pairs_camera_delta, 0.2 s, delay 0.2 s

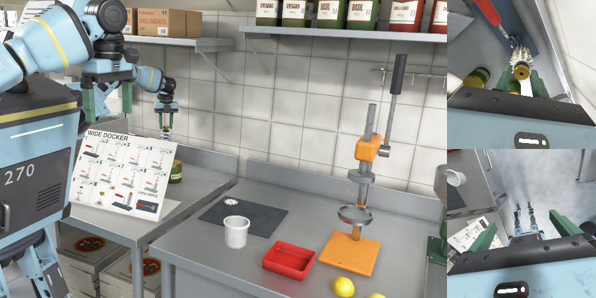R -258 -83 886, -4 95 30, -43 25 -87, 110. L -285 -112 1928, -6 95 30, 96 -3 28, 38. Base. Camera 684, 5 -95 -29

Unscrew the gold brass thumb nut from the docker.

L: position x=+0 y=+0 z=+0 grip=-38
